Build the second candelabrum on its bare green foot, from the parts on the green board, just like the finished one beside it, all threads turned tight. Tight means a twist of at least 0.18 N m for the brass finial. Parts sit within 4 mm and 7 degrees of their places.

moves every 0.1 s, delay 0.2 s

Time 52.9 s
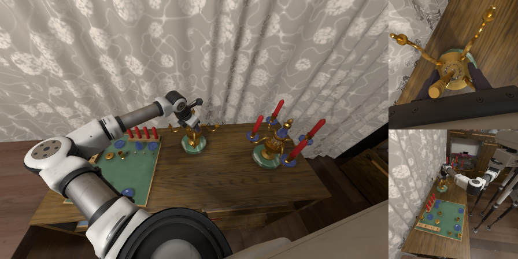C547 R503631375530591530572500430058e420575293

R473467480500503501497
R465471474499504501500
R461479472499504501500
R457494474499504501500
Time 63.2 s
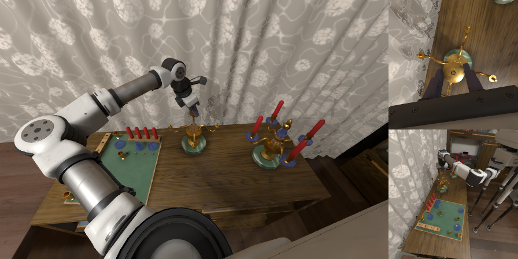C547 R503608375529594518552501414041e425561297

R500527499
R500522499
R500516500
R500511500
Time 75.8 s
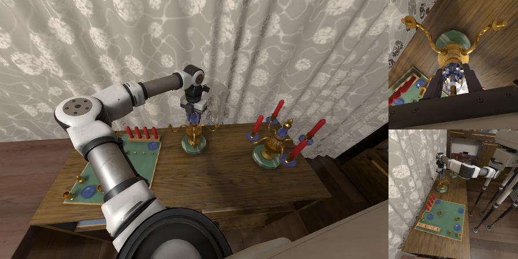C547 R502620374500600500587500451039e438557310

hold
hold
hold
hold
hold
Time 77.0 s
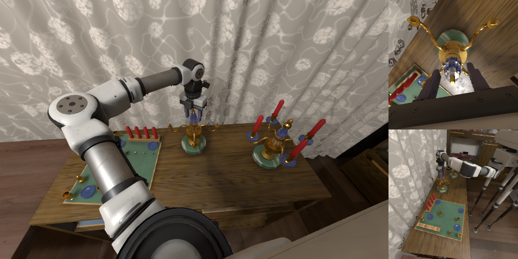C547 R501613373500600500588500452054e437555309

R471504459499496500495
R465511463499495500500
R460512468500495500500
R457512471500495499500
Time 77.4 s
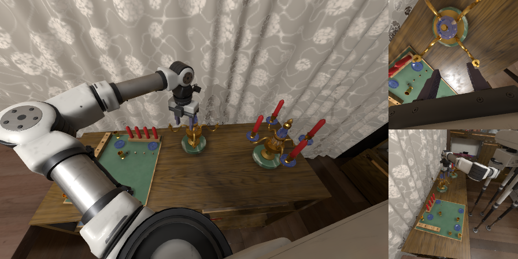C547 R490611356500600500590500457054e426551295

R455512473499495500495
R454513476499496500500
R454513479500496500497
R453513480500495500500
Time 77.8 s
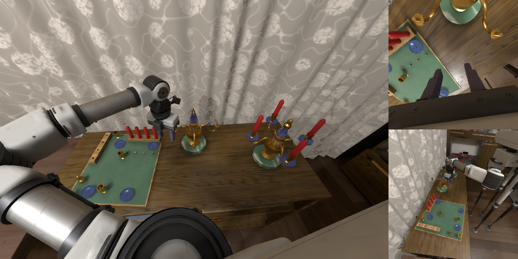C547 R474616345500600500593500464045e415553275

R452513482500495500500
R451513484499496500500e492512463
R451512486499496501500e495511469
R451512487500495501500
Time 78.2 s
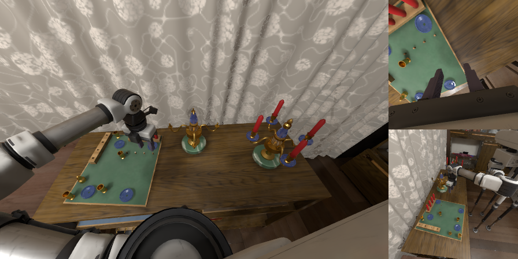C547 R450622336501600500596499471042e409557256

R450513487500495500500
R450513488500495500500
R450513490500495501500
R450512490500496501500
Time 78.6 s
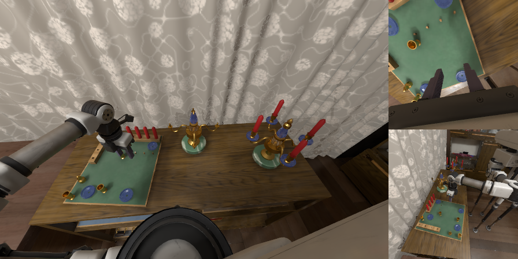C547 R428628330501600500597499478042e407562243

R450512490500496500500
R449513490500495500500
R449513490500495501500
R450515490500496501500
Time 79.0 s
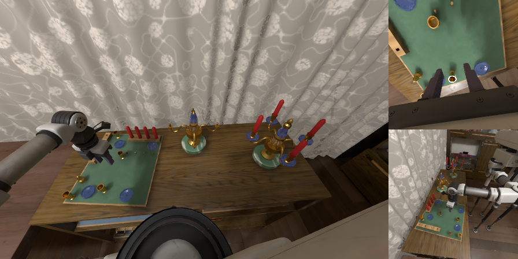C547 R409633326501600500599499483042e407566236

R452517491500496501500
R453520491500495501500
R456522492500495500500
R465521494500496500500
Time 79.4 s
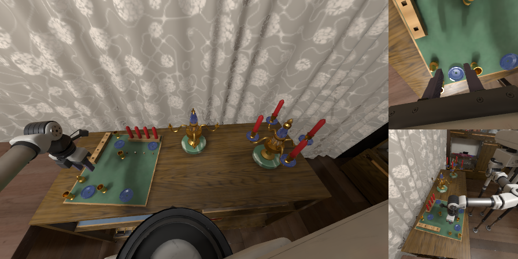C547 R387639322500600500600499490042e407570234

R476517496
R488509498501499501500
hold
R500500500
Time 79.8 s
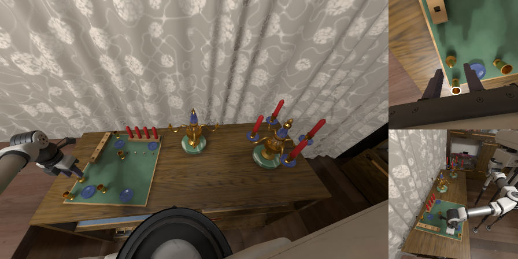C547 R372648319501600499600499496042e407576237

hold
R500502500
R499510501499500500500
R499520502
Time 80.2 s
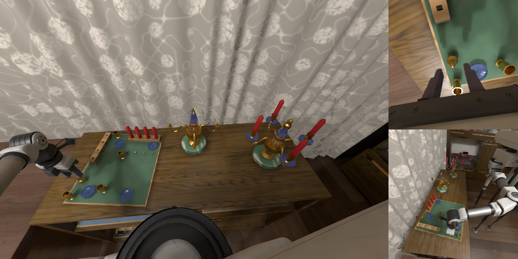C547 R371649319500600500600500496042e406576236

R499526502
R500527500
R500523499
R500516500
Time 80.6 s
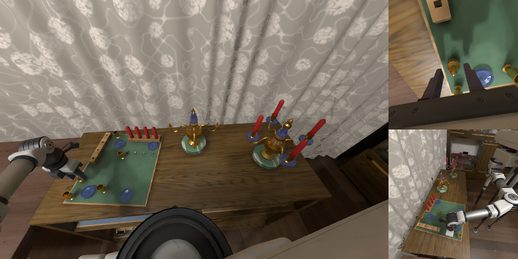C547 R370656320500600499600500496042e406580238

R500509500
R500503500
hold
R500500500500500500460
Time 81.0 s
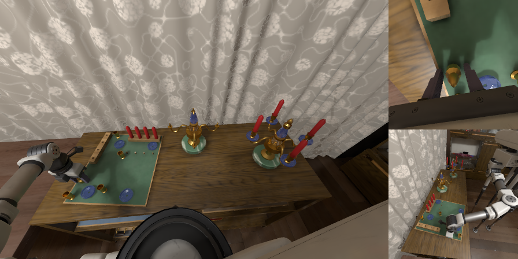C547 R370664319500600499600500496042e406584239

R500500500500500500460
R500500500500500500460
hold
R500500500500500500473
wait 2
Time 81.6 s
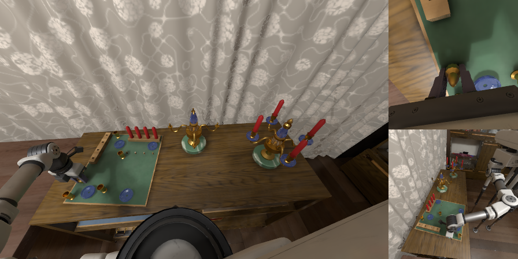C547 R370664319500600499600500496026e406584239

hold
R508490503500497500500
R518481507500494500500e500493496
R529476512500490500500
R539475517500486500500
R544474519500485500500
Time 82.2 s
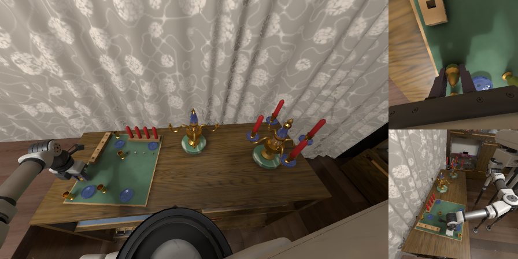C547 R374660321500600499600500501025e406582238

R544474519500485500500
R543474518500485499500
R544475518500485499500
R544475519500485500500
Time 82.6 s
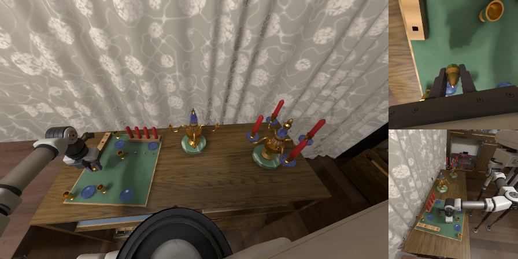C547 R392649328499600500597501522025e406576240

R544475518500484500500
R544474518500484500500
R544474518500485499500
R543474519500485499500
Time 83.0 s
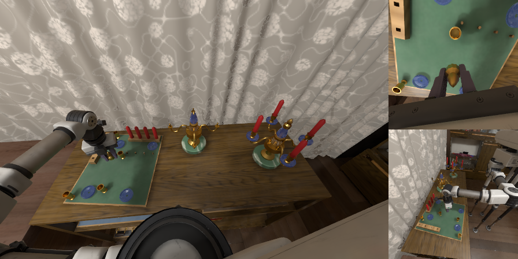C547 R411638336500600500590500544025e407569246

R543475519499484500500
R544475519499484500500e506487528
R544475518500485500500
R543474518500485500500
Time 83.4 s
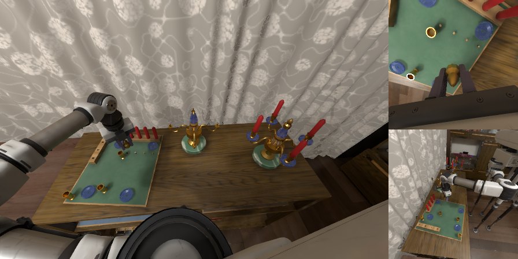C547 R430627344500600500577500564025e408562256

R543474519500485500500
R543474519500485500500
R544475519500484500500
R544475518500484500500
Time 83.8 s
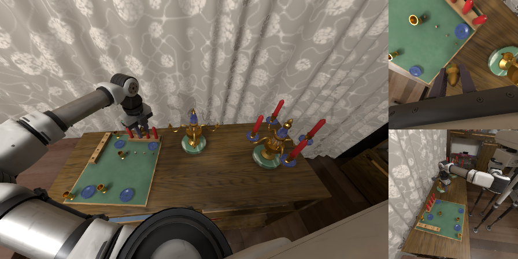C547 R450615352500600499561501580025e413555269

R543474518500485500500e519486531
R543474519501485500500e518497533
R544475519501485500500e521497534
R544477519500485499500
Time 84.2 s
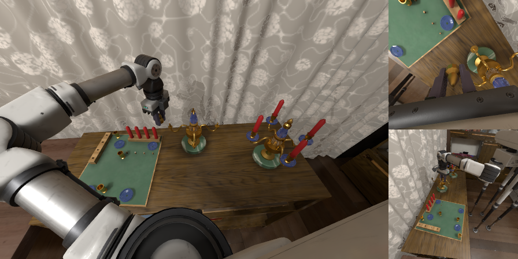C547 R467606359500600499543501590025e421547283

R545481519500485500500
R545496519500484500500e526505535
R543511518500485500500e523516534
R534518515500488500500e520512526
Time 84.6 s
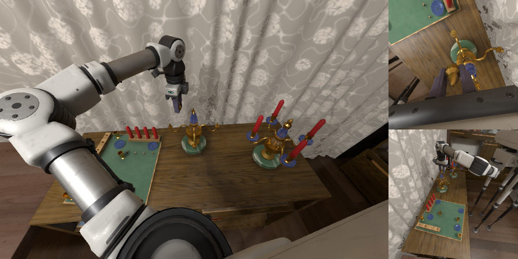C547 R489594368500600500518500598025e432543298

R524515510501491500500
R513507505501495500500
hold
hold
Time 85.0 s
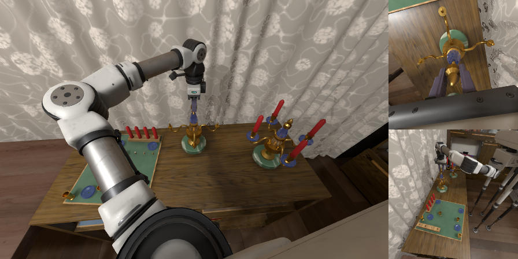C547 R504600374500600500500500600025e441548309

hold
hold
R498500499
R497501499
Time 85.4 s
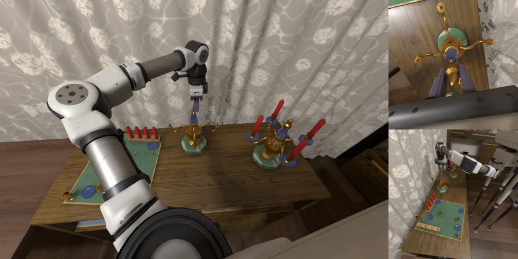C547 R505601375500600500498500600025e441548310

R497501500
R497501500
R496501499
R496502499
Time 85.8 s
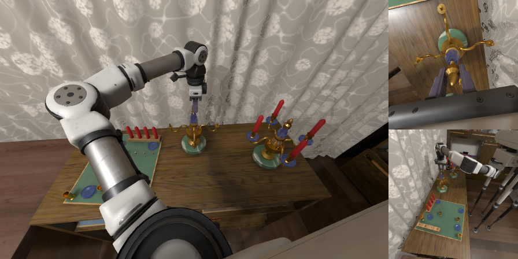C547 R504601375500600500498500600025e441548309

R497503499
R499504500
R500505500
R500505500
